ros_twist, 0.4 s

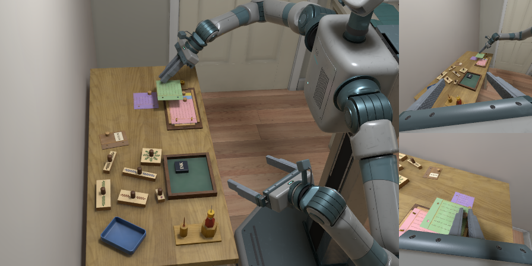R 590 -394 91, 65 12 -75, 19 -98 1, 15. L 409 339 328, 45 -79 -40, -86 -52 5, 128. Base. Camera 719 1203 1319, -13 -71 -69, -99 13 6

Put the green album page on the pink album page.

right_twist: {linear: {x: -0.081, y: 0.142, z: -0.015}, angular: {x: 0.00, y: 0.00, z: 0.00}}
right_gripper: {position: 0.010}
left_twist: {linear: {x: 0.000, y: 0.001, z: 0.000}, angular: {x: 0.00, y: 0.00, z: 0.00}}
left_gripper: {position: 0.128}
cmd_vel: {linear: {x: 0.000, y: 0.000}, angular: {z: 0.000}}
